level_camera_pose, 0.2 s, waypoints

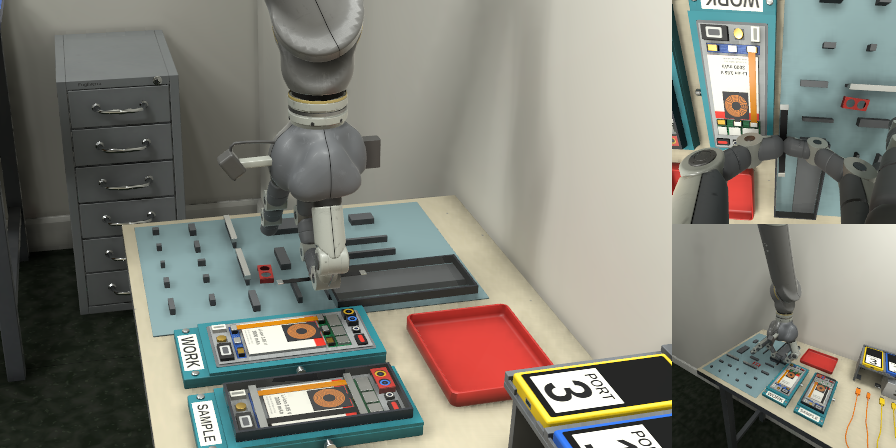R -11 543 995, 1 100 -3, -24 3 97, 0, tips 0 -12 158, 30 121 160, 0 9 160, -30 120 161. Base. Camera 590, 1 44 90, 100 -1 0
R497636499501600497476503597000t500500500i500500500m500500500r500500500 B500500500

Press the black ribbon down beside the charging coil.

R493636488500600498476502597000t500501499i500500499m500498499r500500499
